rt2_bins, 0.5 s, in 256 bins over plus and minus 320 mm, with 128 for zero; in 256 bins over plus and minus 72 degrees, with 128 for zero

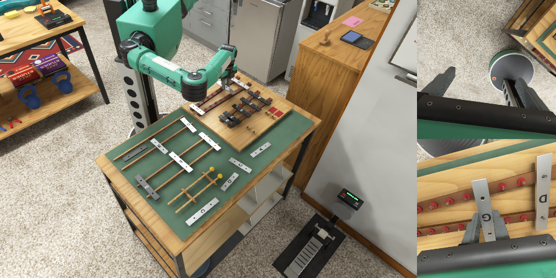R 473 -39 84, -1 0 -100, 49 87 -1, 23. L 403 399 310, 0 0 -100, 0 -100 0, 110. Base. Camera 788 -1220 1054, -22 62 -76, 94 33 0

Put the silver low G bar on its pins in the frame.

0 129 131 128 128 128 131 221 128 128 128 128 128 128 0 128 128 128
